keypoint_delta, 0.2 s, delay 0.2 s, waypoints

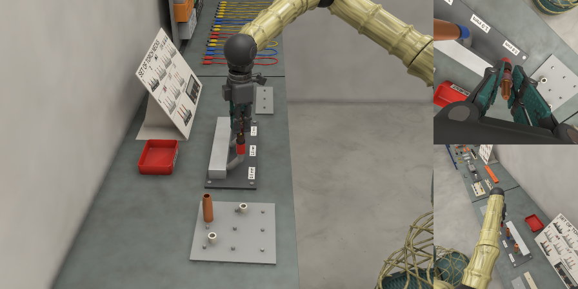R 38 686 1069, -1 100 -1, 25 -1 -97, 17. Base. Camera 879, -3 58 82, 100 5 0

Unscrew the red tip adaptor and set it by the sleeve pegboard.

R500481464511500484492500516 B500500500
